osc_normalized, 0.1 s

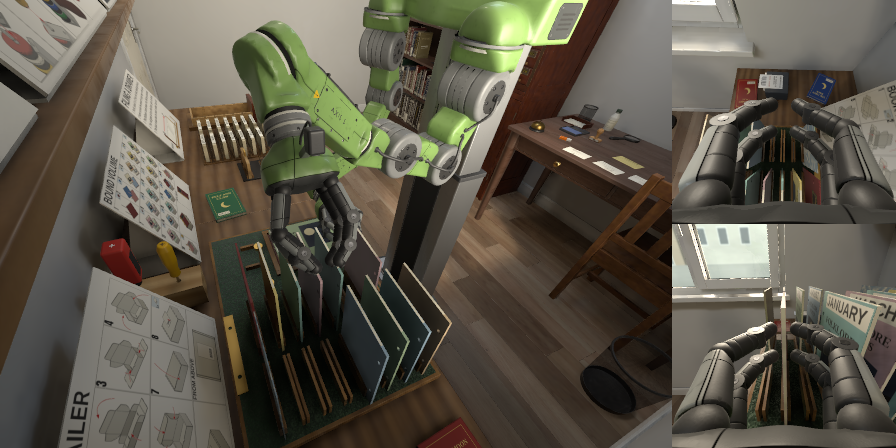R 379 244 184, 0 100 0, 100 0 1, 13, tips 19 -14 146, 18 15 146, -18 15 146, -18 -15 147. L 555 485 414, 0 72 -69, 100 0 0, 14, tips 18 15 147, 18 -15 147, -18 -15 147, -18 15 147. Base. Camera 655 717 695, -33 -67 -66, -91 40 5

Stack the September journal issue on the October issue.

[0.000, 0.000, 0.000, 0.000, 0.000, 0.000, 0.86, 0.000, 0.031, 0.000, 0.000, -0.032, 0.000, 0.000, -0.020, 0.000, 0.000, 0.025, 0.000, 0.000, 0.000, 0.000, 0.000, 0.000, 0.000, 0.78, 0.000, 0.000, 0.000, 0.000, 0.000, 0.000, 0.000, 0.000, 0.000, 0.000, 0.000, 0.000, 0.000, 0.000, 0.000]
